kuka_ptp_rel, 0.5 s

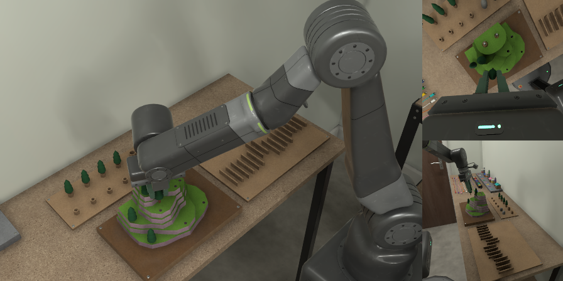R joints -49 30 89 -13 59 85, 453 294 158, 18 -10 -98, -47 -88 0, 18. Torso joints 467. Base. Camera -144 697 972, 53 -50 -68, -69 -72 -1

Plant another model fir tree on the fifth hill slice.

PTP_REL {A1 0.08, A2 0.99, A3 0.88, A4 -0.27, A5 -1.85, A6 0.44}
GRIP(15.6)
